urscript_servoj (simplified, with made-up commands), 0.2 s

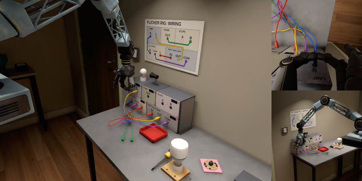R joints 2 60 17 80 -21 44 -59, 833 108 143, -1 0 -100, 15 99 0, 0, tips 0 -12 160, 30 95 176, 0 7 162, -30 94 176. Torso joints 678. Base. Camera -19 -688 620, 71 59 -38, 64 -77 -1
servoj([0.0425, 1.0555, 0.2935, 1.3925, -0.3747, 0.7630, -1.0318])
rq_move(255)
set_thumb([0.000, -0.012, 0.160])
set_index([0.030, 0.095, 0.176])
set_middle([0.000, 0.007, 0.162])
set_ring([-0.030, 0.094, 0.176])
set_torso([0.678])
set_base([0.000, 0.000, 0.0000])

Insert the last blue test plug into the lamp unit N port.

servoj([0.0430, 1.0628, 0.2936, 1.3684, -0.3778, 0.7652, -1.0387])
set_thumb([0.000, 0.009, 0.144])
set_middle([0.000, -0.025, 0.136])
set_ring([-0.030, 0.095, 0.176])
set_base([0.000, 0.000, 0.0001])
